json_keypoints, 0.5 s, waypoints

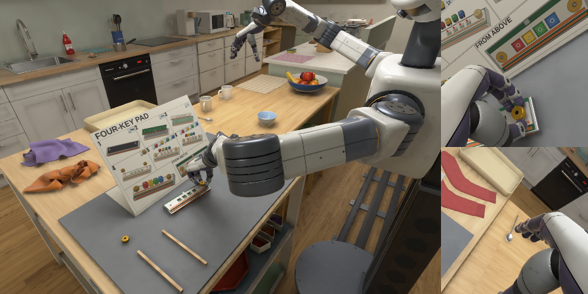R 615 -107 402, 0 0 -100, 100 0 0, 96, tips 15 -12 123, 21 106 124, 4 106 125, -13 107 122, -28 104 102. L 557 292 47, -1 0 -100, -100 1 1, 17, tips 15 -32 123, 24 -63 125, 5 -65 125, -10 -43 56, -22 -42 51. Base. Camera 99 828 633, 49 -70 -53, -83 -56 -3
{"right": {"points": [615.4, -107.4, 521.7, 557.4, -107.4, 401.7, 673.4, -107.4, 401.7], "thumb": [14.9, -12.0, 123.1], "index": [21.1, 105.6, 124.2], "middle": [3.9, 106.3, 125.3], "ring": [-12.5, 106.7, 121.6], "little": [-28.2, 104.4, 102.2]}, "left": {"points": [557.8, 292.3, 166.8, 538.4, 292.2, 46.9, 575.4, 291.8, 46.6], "thumb": [14.7, -31.8, 123.2], "index": [24.4, -63.0, 124.7], "middle": [4.7, -64.8, 124.7], "ring": [-10.2, -42.9, 56.1], "little": [-22.0, -41.7, 50.6]}, "base": [0.0, 0.0, 0.000]}

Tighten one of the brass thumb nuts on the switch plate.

{"right": {"points": [615.5, -107.9, 521.6, 557.5, -107.9, 401.6, 673.5, -107.9, 401.6]}, "left": {"points": [559.6, 290.2, 167.2, 551.1, 274.1, 47.2, 567.7, 306.5, 47.3], "thumb": [14.9, -32.3, 123.1], "index": [24.1, -61.8, 124.3], "middle": [5.0, -64.2, 124.6], "ring": [-10.6, -42.2, 56.1], "little": [-21.4, -41.4, 51.2]}}
